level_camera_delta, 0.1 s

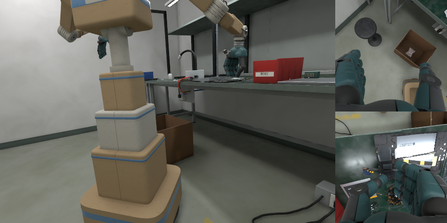R 477 40 1273, -5 99 13, -33 -14 93, 19, tips 0 -24 181, 43 21 184, 14 21 184, -14 21 184, -43 21 184. L -509 -205 1698, 13 90 42, 95 0 -30, 156, tips 0 97 180, 43 -93 183, 14 -93 183, -14 -93 183, -43 -93 183. Camera 858, -2 22 98, 100 7 0

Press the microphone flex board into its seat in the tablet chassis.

R500500500500500500501t500500500i500500500m500500500r500500500l500500500 L500500500i500500500m500500500r500500500l500500500
